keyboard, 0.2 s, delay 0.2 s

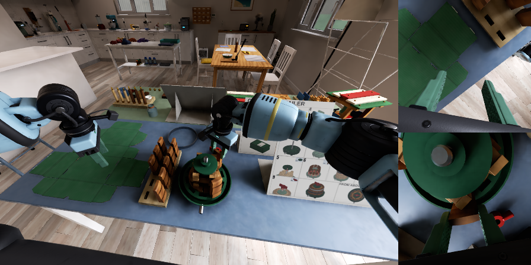R 79 436 354, -2 100 -3, -72 1 70, 39. L -326 365 280, 1 100 0, 46 0 -89, 54. Base. Camera 586, 0 67 74, 100 0 0

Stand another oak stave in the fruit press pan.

R> x13
